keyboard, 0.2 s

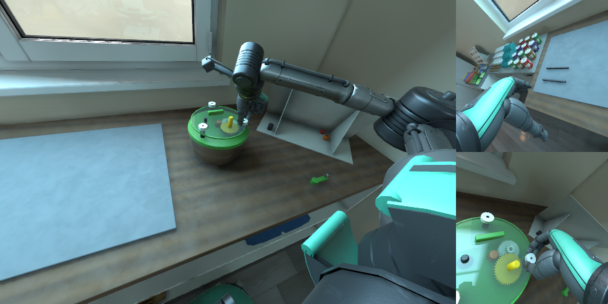R 84 294 455, 0 100 3, 44 -3 90, 16, tips 15 30 124, 23 61 125, 6 63 125, -10 43 56, -22 42 51. L -524 237 -79, 0 100 0, 90 0 -43, 96, tips 15 12 123, 21 -106 124, 4 -106 125, -13 -107 122, -28 -104 102. Base. Head -35 35. Camera 449, 8 70 71, 99 -12 0

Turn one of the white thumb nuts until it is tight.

R> e15 x13 thumb -1 -14 4 index 1 5 2 middle 0 8 3
